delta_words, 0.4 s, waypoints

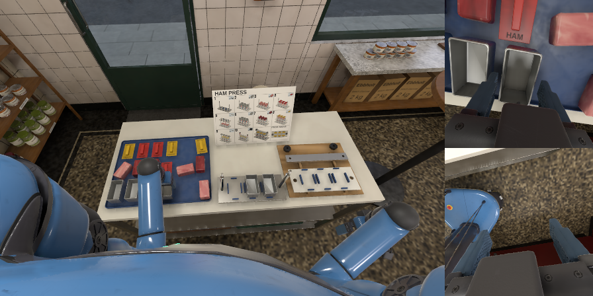R 490 762 127, 0 100 0, 100 0 5, 94. L -259 815 325, -1 99 10, 100 0 7, 65. Base. Camera 1744, 0 84 55, 100 0 0

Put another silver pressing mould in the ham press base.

R away 1 L left 1 down 23 away 5 tipaway 0 B501500500
